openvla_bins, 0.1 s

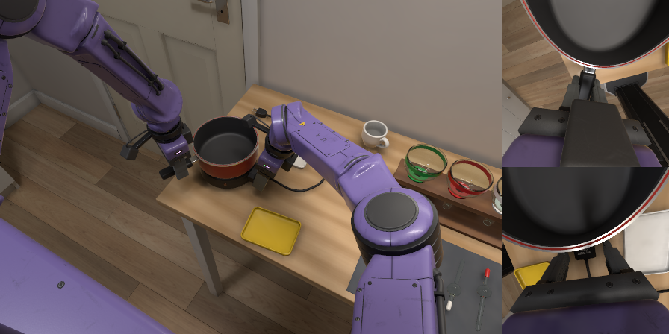R 37 18 874, -19 49 85, 47 -71 52, 64. L -168 3 828, 3 60 80, 52 67 -53, 25. Camera 741, -3 -60 -80

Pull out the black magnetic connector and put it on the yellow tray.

128 128 128 128 128 128 65 128 128 128 128 128 128 0
